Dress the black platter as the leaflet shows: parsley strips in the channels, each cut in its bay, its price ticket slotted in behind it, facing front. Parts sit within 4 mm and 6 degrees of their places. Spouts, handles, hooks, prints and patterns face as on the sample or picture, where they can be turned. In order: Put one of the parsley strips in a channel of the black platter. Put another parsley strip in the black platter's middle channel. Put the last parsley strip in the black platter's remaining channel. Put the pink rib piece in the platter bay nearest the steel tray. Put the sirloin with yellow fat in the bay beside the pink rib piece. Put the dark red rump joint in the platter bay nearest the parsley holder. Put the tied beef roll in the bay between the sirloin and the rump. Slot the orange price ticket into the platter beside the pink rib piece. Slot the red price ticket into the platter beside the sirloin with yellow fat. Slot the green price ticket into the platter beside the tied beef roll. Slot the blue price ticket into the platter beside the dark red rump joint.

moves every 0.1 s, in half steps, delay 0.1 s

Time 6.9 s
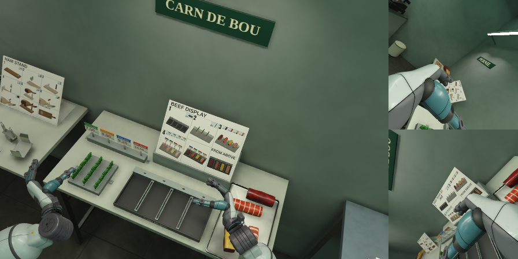C548 R539791431413505548548526584119t521486652i530630654m506630655e626876343 L391766434518510598598497482119t521514652i530370654m506370654e320819339

hold
R500498500 L500498500
R500492500e498494499 L501490498e505506512
R501484498e496486499 L501482496e509512521
R501474498e495480497 L501476498e511508522
R501470498e495474497 L501470498e510498517
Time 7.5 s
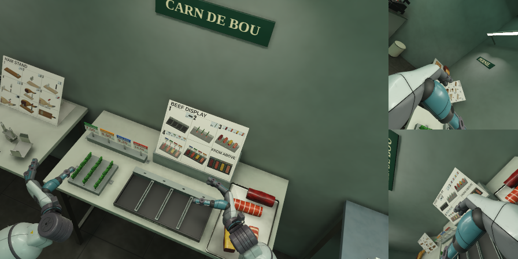C548 R539789431413505548548526584119t521486652i530630654m506630655e626873343 L392763434518510598598497482119t521514652i530370654m506370654e321820343

R501462498e495466495 L501462498e511488513
R501456498e493460494 L501458498e513486514
R499448498e493454496 L500450500e515480514
R499446498e492450498 L500446500502500501500e516478517
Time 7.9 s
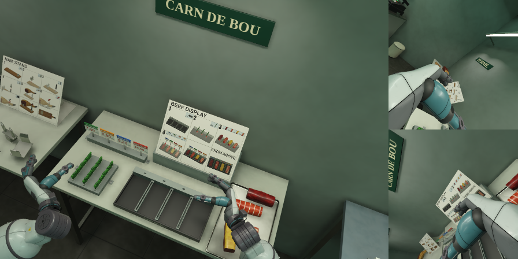C548 R539780430413505548548526584119t521486652i530630654m506630655e624865343 L392755433518510598598497482119t521514652i530370654m506370654e324817346

R500444500502500501500e492450500 L500444500e518476517
R500450500e494456498 L500452500e515476512
R500460500e495462497 L500460500e512476507
R500464500e495462497 L500462500e511476507
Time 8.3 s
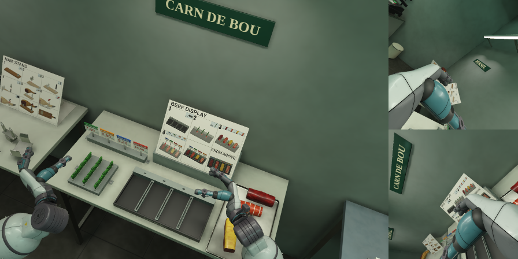C548 R539769430412505548548525584119t521486652i530630654m506630655e623855342 L391744433518509598598497482119t521514652i530370654m506370654e327812348

R500462500e495462497 L500462500e512476507
R500462500e495462497 L500464500e511476505
R500460500e494460498 L499460502e512474507
R499464502e494464498 L499462502e511474507
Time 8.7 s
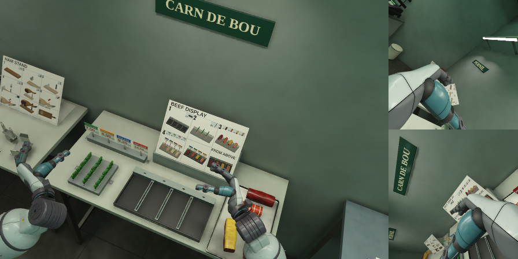C548 R539761430412505548548525584119t521486652i530630654m506630655e622847342 L391735433518509598598497482119t521514652i530370654m506370654e329806349

R499464502e494464498 L502466501e511476507
R501464502e495462497 L500464500e511476505
R502456499e496458499 L500456500e512472507
R501460498e496462499 L500460500e512474507
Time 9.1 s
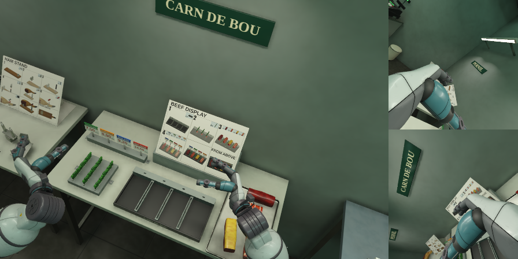C548 R539753430412505548548525584119t521486652i530630654m506630655e621839341 L391727433518509598598497482119t521514652i530370654m506370654e332801351

R500462500e496462501 L500462500e512476507
R499462502e496462501 L500462500e512476507
R500464500e496464501 L500464500e511474507
R500466500e496468501 L500466500e511476507
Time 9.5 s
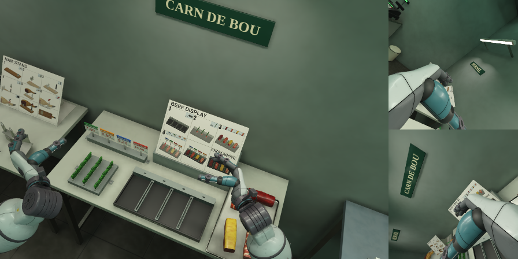C548 R539744430412505548548525584119t521486652i530630654m506630655e620832341 L392719433518509598598497482119t521514652i530370654m506370654e334796352

R500468500e496468501 L500468500e511478507
R500466500e496468501 L500468500e511478507
R500468500e496468499 L500466500e511478505
R500464500e496464499 L500464500e512476507
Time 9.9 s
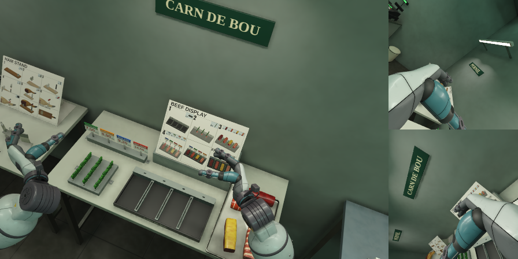C548 R539738430412505548548525584119t521486652i530630654m506630655e619825342 L391712433518509598598497482119t521514652i530370654m506370654e336791353

R501460498e496462501 L500460500e514474508
R501462498e496464499 L500462500e513474506
R500460500e494462498 L500460500e513472506
R500456500e494458498 L500456500e515470506
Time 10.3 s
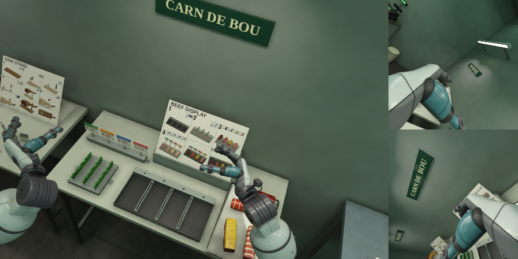C548 R539730430412505548548525584119t521486652i530630654m506630655e618818341 L391704433518509598598497482119t521514652i530370654m506370654e339786355

R500454500e494456498 L500456500e517470507
R500456500e495456497 L501456498e515470504
R501454498e495454497 L501454498e517468505
R501452498e495454497 L501452498e519468505
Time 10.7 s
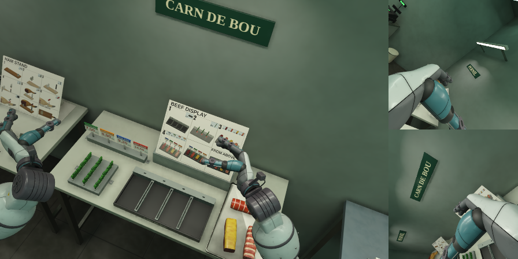C548 R539720430412504548548525584119t521486652i530630654m506630655e617808341 L391694433518509598598497482119t521514652i530370654m506370654e342779356

R500456500e495454495 L501454498e519470505
R500458500e496456493 L502458501e518472503
R500458500e494458492 L500458500e520474501
R500458500e492458492 L500456500e523474500
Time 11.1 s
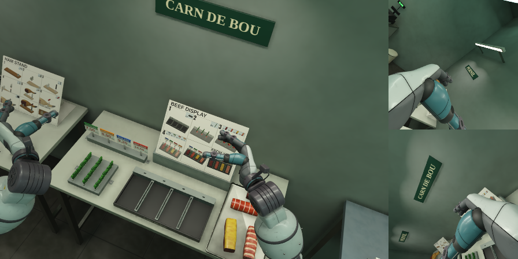C548 R539710430412504548548525584119t521486652i530630654m506630655e616799340 L392685433518509598598498482119t521514652i530370654m506370654e346773356

R500458500e490456489 L500458500e525476500
R500464500e492460485 L499466502e526480497
R499472502e493464481 L501474502e525486492
R499480504e492474485 L501480504e526494495
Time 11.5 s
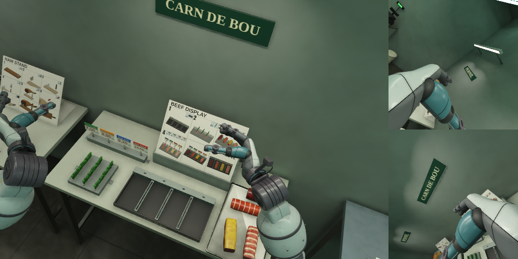C548 R539702430412504548548525584119t521486652i530630654m506630655e614791337 L392677433518509598598497482119t521514652i530370654m506370654e352769356

R499490504e490486491 L500490506e532506504
R500500506498500499500e492496500 L500500508498498499500e534516513
R500502506e495500503 L500502506e527514514
Re497500503
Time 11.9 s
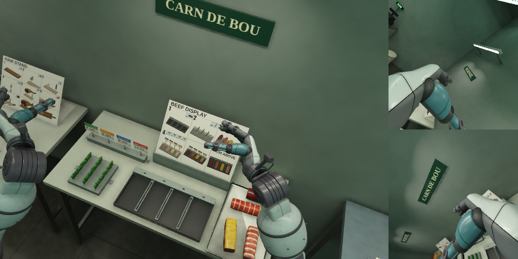C548 R539701431412505548548526584119t521486652i530630654m506630655e612790335 L391676434518510598598497482119t521514652i530370654m506370654e358771357

L501496498
hold
hold
B501501498
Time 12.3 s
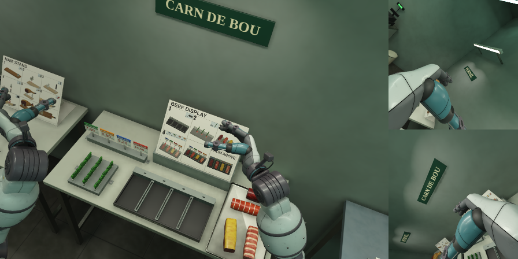C548 R539701431412505548548526584119t521486652i530630654m506630655e612790336 L392676434518510598598497483119t521514652i530370654m506370654e358771357

B506505492
B514511483
B523517472
B532522462
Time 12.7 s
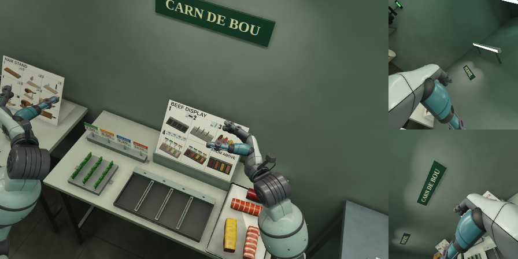C548 R542701431414505551550525583119t521486652i530630654m506630655e612790334 L395675439521509597598497479119t521514652i530370654m506370654e359771367

R495502509498500499500 B539527454
B543530449
R501500504 B546533445
B548534442
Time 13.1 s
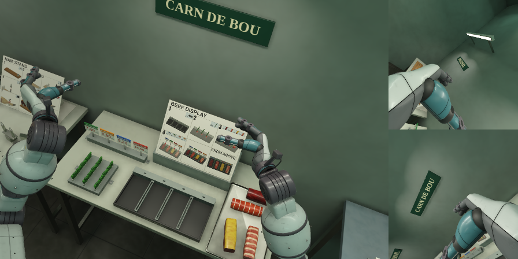C548 R554701439422505562561526575119t521486652i530630654m506630655e611789332 L410676467534510594594497466119t521514652i530370654m506370654e366771401

B549533441
B547532444
B543530449
B538527454
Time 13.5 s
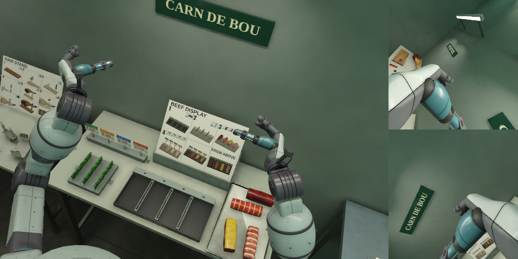C548 R571701444433505574573526563119t521486652i530630654m506630655e609789329 L434676495549510587587497451119t521514652i530370654m506370654e379771437

B532522461
B524517471
B515511481
hold
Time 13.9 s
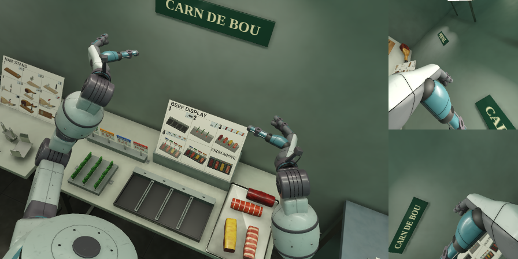C548 R582701446441506581579526556119t521486652i530630654m506630655e608789327 L451676511558510581582497442119t521514652i530370654m506370654e388771456

hold
hold
hold
hold
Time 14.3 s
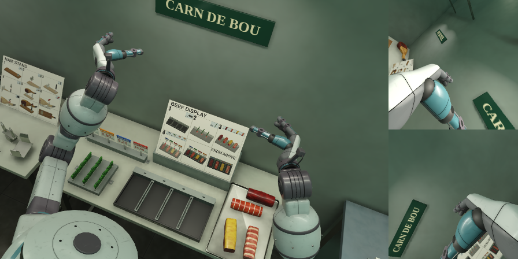C548 R583701444442505581579526555119t521486652i530630654m506630655e608789326 L452675510558509581581497442119t521514652i530370654m506370654e389771456

hold
hold
hold
hold
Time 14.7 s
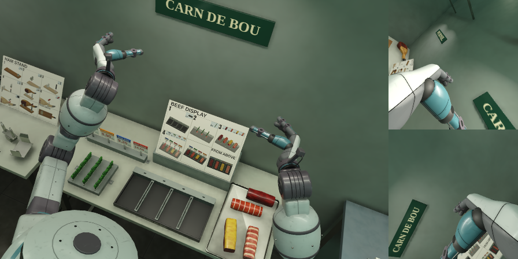C548 R583701445442505581579526555119t521486652i530630654m506630655e608789327 L452676512558510581581497442119t521514652i530370654m506370654e389771456

hold
hold
R501510502501498496500 L499508502499502504500t500497501i500503501m500503500
R502520501503494490500 L496518501499506510500t500494501i500506501m500507500
